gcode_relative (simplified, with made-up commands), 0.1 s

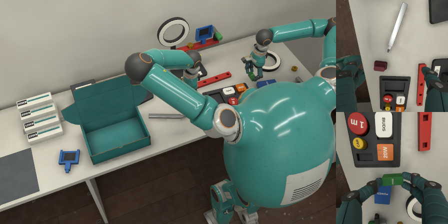R 382 -167 86, -1 1 -100, 100 -6 -1, 39, tips 0 -28 145, 12 28 146, -12 28 146. L 343 197 136, 1 0 -100, 99 -11 1, 126, tips 0 75 145, 12 -74 147, -12 -74 146. Base. Camera -480 643 1307, 54 -23 -81, -39 -92 0

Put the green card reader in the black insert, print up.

T1 G91 G1 X-14.6 Y11.1 Z-1.3 A-0.1 B0.5 C-0.8 S23.7
